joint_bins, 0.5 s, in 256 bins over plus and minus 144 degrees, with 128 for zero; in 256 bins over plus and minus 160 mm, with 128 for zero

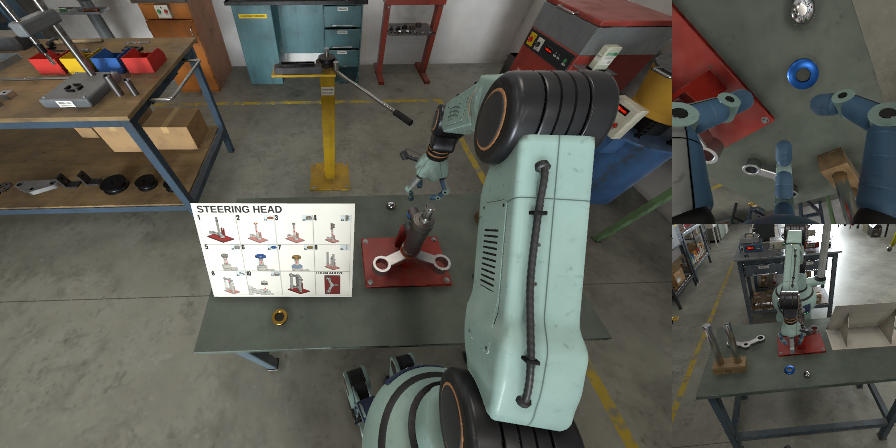R joints 22 37 82 4 55 52, 512 -213 147, -3 2 -100, 23 -97 -2, 58, tips 0 -40 144, 31 18 139, -31 18 138. Torso joints 255. Base. Camera 45 192 734, 57 -14 -81, -24 -97 0

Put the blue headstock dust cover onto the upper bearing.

129 136 124 128 123 127 106 128 129 125 129 129 128 127 128 128 128 128 128 128
